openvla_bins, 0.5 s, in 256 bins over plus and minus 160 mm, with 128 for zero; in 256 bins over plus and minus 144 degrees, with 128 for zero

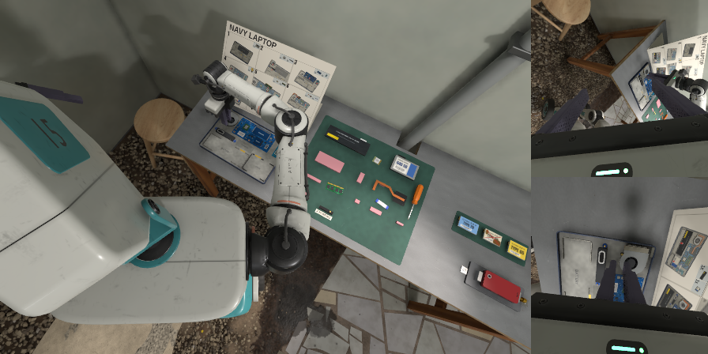R -156 -228 1013, -3 32 95, 52 -80 29, 14. L -582 -176 762, 58 -3 82, 60 -66 -45, 128. Base. Camera 940, 3 -32 -95

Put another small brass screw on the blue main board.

197 185 106 128 128 128 34 128 128 128 128 128 128 255 128 128 128
